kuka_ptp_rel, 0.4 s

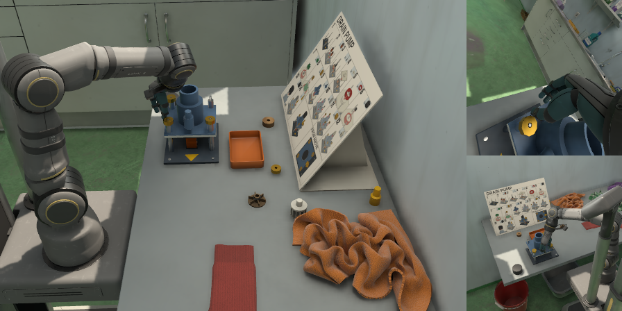R joints -20 -4 18 112 40 72 -96, 250 286 106, 0 0 -100, -50 86 0, 23, tips 15 23 104, 18 59 106, 3 59 106. Torso joints 374. Base. Camera 410 -754 809, 1 77 -63, 100 -3 -1

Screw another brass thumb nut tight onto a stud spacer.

PTP_REL {A1 2.34, A2 0.76, A3 -2.39, A4 -0.78, A5 -0.69, A6 2.81, A7 -3.55}
GRIP(25.4)
SET_thumb({thumb_x -1.2, thumb_y -3.1, thumb_z 0.0})
